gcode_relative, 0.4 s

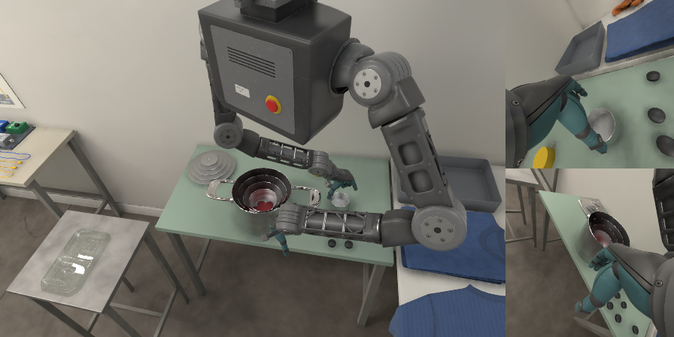R -141 -95 214, -7 -15 -99, 46 87 -17, 79, tips 15 0 124, 21 93 125, 4 94 126, -12 94 122. L 249 -90 98, -1 -1 -100, -87 50 0, 72, tips 15 12 123, 15 -106 124, 6 -44 74, -10 -40 66. Base. Camera -562 -513 1171, 45 54 -71, 68 -72 -11

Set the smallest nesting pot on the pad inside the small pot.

T1 G91 G1 X0.0 Y0.0 Z0.0 A0.0 B0.0 C0.0 S78.6
T2 G91 G1 X0.1 Y0.1 Z-3.4
